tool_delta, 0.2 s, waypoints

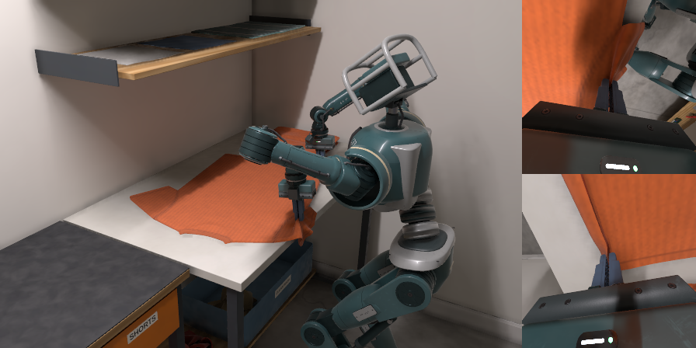R 250 767 1915, 9 100 -5, -93 10 36, 3. L 130 764 1458, 11 99 -6, 93 -12 -36, 4. Base. Camera 1595, 0 39 92, 100 -1 0

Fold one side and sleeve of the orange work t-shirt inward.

R510424508519502508497 L486540507470497508502 B500500500
